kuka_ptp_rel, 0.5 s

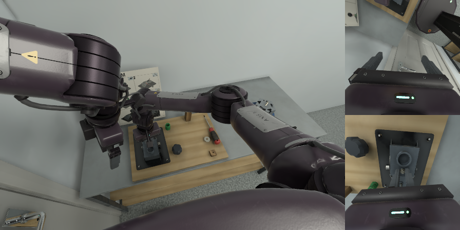R joints 68 9 -91 67 -76 -18 140, 487 -11 84, 0 0 -100, -11 99 0, 15. L joints 148 10 -125 123 -60 42 117, 354 102 373, -2 28 -96, -95 -30 -6, 110. Torso joints 847. Base. Head -17 52. Camera 128 -21 750, 58 -18 -79, -29 -96 0

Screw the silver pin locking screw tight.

R: PTP_REL {A1 5.58, A2 -0.90, A3 -9.40, A4 1.48, A5 4.85, A6 7.58, A7 -45.19}
L: PTP_REL {A1 -0.05, A2 -0.03, A3 -0.01, A4 0.01, A5 0.03, A6 -0.06, A7 0.04}
